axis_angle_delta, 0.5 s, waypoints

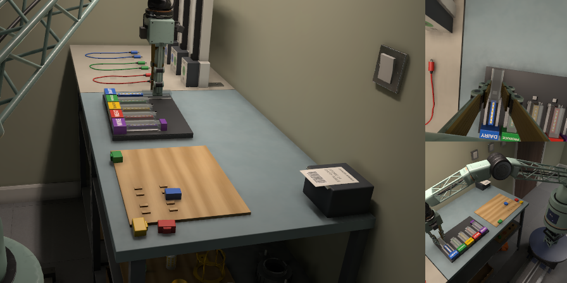R 1078 -175 919, 0 0 -100, -96 -29 0, 30. Base. Camera -480 -344 1438, 91 -2 -41, 1 -100 9

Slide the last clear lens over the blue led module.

position: -1.8 5.6 0.0; rotation: -0.98 -0.03 0.19 0.1; gripper: 2.6
base: 0.0 0.0 0.0
